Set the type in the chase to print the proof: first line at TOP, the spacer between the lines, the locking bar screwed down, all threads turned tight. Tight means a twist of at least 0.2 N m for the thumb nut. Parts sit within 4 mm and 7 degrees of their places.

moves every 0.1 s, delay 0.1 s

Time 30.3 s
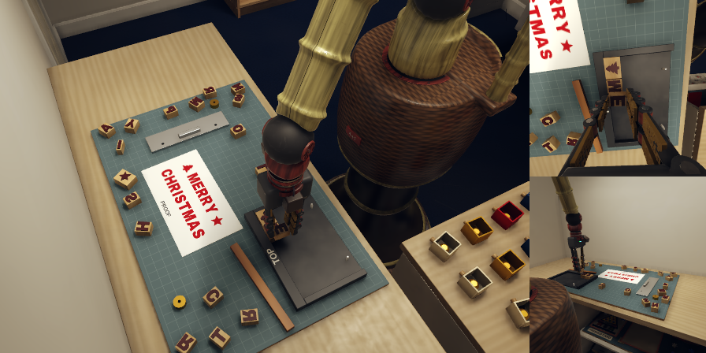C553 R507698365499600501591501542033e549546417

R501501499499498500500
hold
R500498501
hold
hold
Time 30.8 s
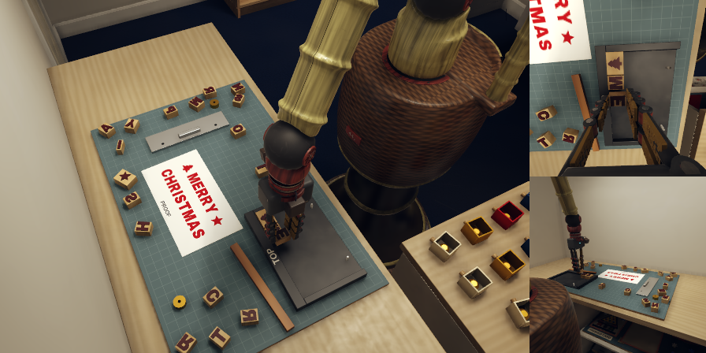C553 R507699364499600500589501545033e549548416

R500498502
hold
hold
R500498502
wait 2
R501500501
R501502500
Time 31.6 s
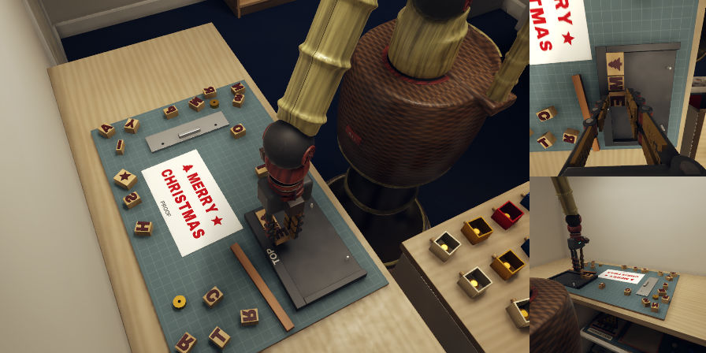C553 R507699364499600500589501545033e549547416

R501506500
R500508501
R500509502
R500509502
R500507502
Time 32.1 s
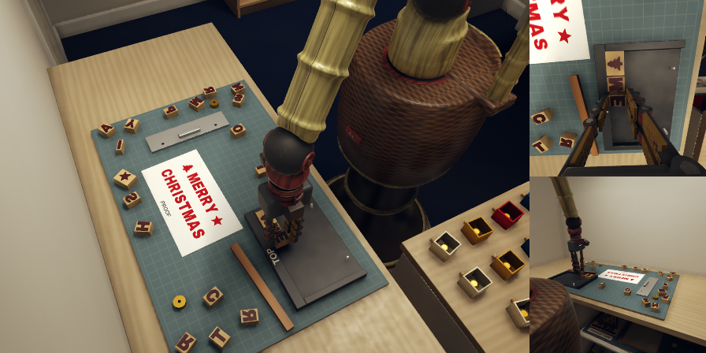C553 R507703364499600500589501545033e547550414

R499504502
R497501503
R497500504500500500510
R498499503500500500507
hold
